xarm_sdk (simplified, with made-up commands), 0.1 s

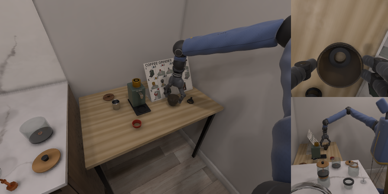R 778 -446 71, 0 0 -100, 91 42 0, 87, tips 0 -56 177, 15 54 178, -15 53 178. Base. Head -17 37. Camera 139 -33 634, 76 -23 -61, -30 -96 0
arm.set_servo_cartesian([777.8, -446.2, 71.5, 179.8, 0.0, 114.9])
arm.set_gripper_position(486)
arm.move_thumb(0.0, -56.1, 176.6)
arm.move_index(15.2, 54.0, 178.3)
arm.move_middle(-15.2, 52.9, 177.8)
base.move(0.0, 0.0, 0.0)
head.move(-17.2, 37.0)

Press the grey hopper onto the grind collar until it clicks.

arm.set_servo_cartesian([777.5, -446.2, 71.5, 179.8, 0.0, 114.9])
arm.set_gripper_position(434)
arm.move_thumb(0.0, -49.5, 176.6)
arm.move_index(15.2, 47.1, 178.3)
arm.move_middle(-15.2, 46.5, 177.8)
head.move(-17.1, 37.0)
